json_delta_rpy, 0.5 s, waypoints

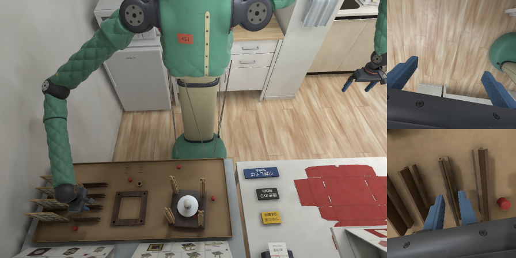R 695 -561 53, 0 0 -100, 100 4 0, 24. L 150 848 316, 0 0 -100, 0 -100 0, 110. Base. Camera 982 24 1146, -57 -4 -82, -2 100 -3

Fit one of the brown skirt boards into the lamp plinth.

{"right": {"position": {"x": -0.5, "y": 0.1, "z": -6.1}, "rotation": {"roll": 0.0, "pitch": -0.2, "yaw": 0.0}, "grip": 0.00}, "left": {"position": {"x": 0.0, "y": -0.1, "z": 0.1}, "rotation": {"roll": 0.1, "pitch": 0.0, "yaw": 0.0}}}
